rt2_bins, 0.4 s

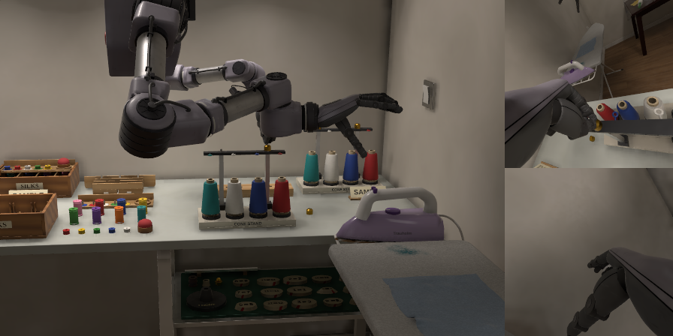R 506 -353 419, 80 -19 -57, 58 4 81, 96, tips 15 -12 123, 26 105 124, 5 106 125, -16 106 122, -40 102 103. L 351 300 255, 0 0 -100, -49 87 0, 0, tips 15 -42 123, 21 -51 125, 5 -49 124, -11 -40 61, -27 -38 56. Base. Camera 85 -1674 704, 11 96 -26, 99 -11 1

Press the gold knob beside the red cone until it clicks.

0 128 128 128 128 128 128 0 128 128 128 128 128 128 128 128 128 128 128 128 128 128 128 126 128 116 128 128 128 255 128 128 128 128 128 128 128 128 128 128 127 127 128 128 127 128 128 128
